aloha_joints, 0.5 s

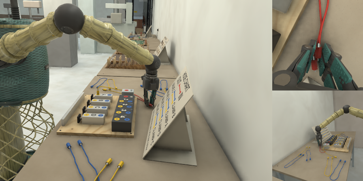R joints 118 30 41 87 -56 -60 -67, 842 -205 26, -2 6 -100, 97 23 -1, 18. Torso joints 582. Base. Camera 748 -1374 501, 1 94 -33, 100 -1 3
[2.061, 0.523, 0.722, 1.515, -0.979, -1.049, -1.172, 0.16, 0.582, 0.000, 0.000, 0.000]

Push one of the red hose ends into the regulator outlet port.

[2.106, 0.578, 0.685, 1.597, -1.000, -1.029, -1.163, 0.06, 0.582, 0.000, 0.000, 0.001]
